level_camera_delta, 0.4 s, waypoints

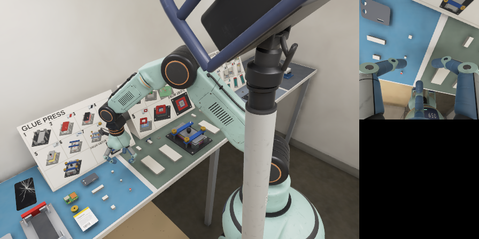R -251 743 728, 1 100 0, 85 -1 53, 57, tips 0 -36 139, 32 18 138, -32 19 138. Base. Camera 839, -1 59 80, 100 1 0

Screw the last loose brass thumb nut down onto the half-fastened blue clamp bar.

R418501415499441501499t500500500i500500500m500500500 B500500500
